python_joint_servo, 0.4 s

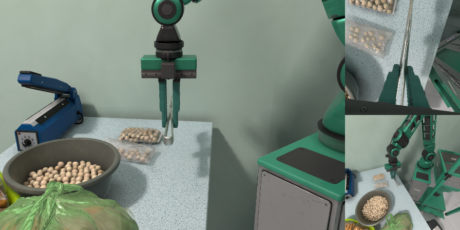R joints -27 19 32 122 14 40 89, 546 309 125, 0 0 -100, -65 -76 0, 16. Camera -93 787 439, 75 -57 -35, -61 -79 -1
arm.servo_j([-0.472, 0.337, 0.566, 2.131, 0.247, 0.704, 1.559])
arm.gripper.move(0.016)

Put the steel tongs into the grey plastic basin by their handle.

arm.servo_j([-0.471, 0.333, 0.567, 2.128, 0.246, 0.712, 1.559])
arm.gripper.move(0.008)
